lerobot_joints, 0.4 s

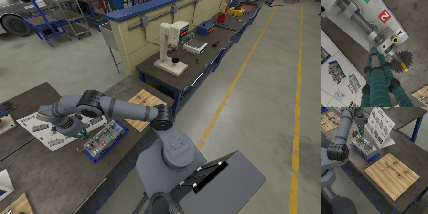R joints 2 -61 61 55 -21 75 109, 473 415 145, 0 0 -100, -95 -32 0, 12. Torso joints 834. Base. Camera 2 132 848, 49 -30 -81, -52 -85 0
{"j1.pos": 2.2, "j2.pos": -60.9, "j3.pos": 60.7, "j4.pos": 55.3, "j5.pos": -21.2, "j6.pos": 75.5, "j7.pos": 108.7, "grip.pos": 9, "t1.pos": 834.0, "forward.pos": 0.0, "left.pos": 0.0, "turn_left.pos": 0.0}

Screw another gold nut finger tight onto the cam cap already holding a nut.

{"j1.pos": 4.6, "j2.pos": -63.6, "j3.pos": 62.3, "j4.pos": 52.0, "j5.pos": -22.0, "j6.pos": 77.7, "j7.pos": 153.2, "grip.pos": 6, "t1.pos": 835.3, "forward.pos": 0.0, "left.pos": 0.0, "turn_left.pos": 0.0}
